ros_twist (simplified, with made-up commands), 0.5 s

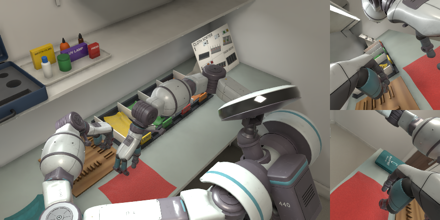R 546 217 123, 0 1 -100, -3 100 1, 25, tips 22 35 153, 30 80 155, 6 80 154. L 723 206 120, 3 -11 -99, -4 99 -11, 0, tips 20 -52 151, 31 -65 154, 6 -62 154. Base. Camera -132 744 1131, 53 -57 -63, -72 -69 2

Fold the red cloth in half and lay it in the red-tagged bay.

right_twist: {linear: {x: -0.178, y: 0.005, z: -0.054}, angular: {x: 0.00, y: 0.00, z: 0.00}}
right_gripper: {position: 0.025}
right_thumb: {thumb_x: 0.000, thumb_y: 0.000, thumb_z: 0.000}
right_index: {index_x: 0.000, index_y: 0.000, index_z: 0.000}
right_middle: {middle_x: 0.000, middle_y: 0.000, middle_z: 0.000}
left_twist: {linear: {x: -0.165, y: -0.020, z: -0.071}, angular: {x: 0.13, y: 0.03, z: 0.00}}
left_gripper: {position: 0.000}
left_thumb: {thumb_x: -0.004, thumb_y: 0.026, thumb_z: 0.010}
left_index: {index_x: 0.002, index_y: -0.017, index_z: 0.008}
left_middle: {middle_x: -0.002, middle_y: -0.009, middle_z: 0.006}
cmd_vel: {linear: {x: 0.000, y: 0.000}, angular: {z: 0.000}}
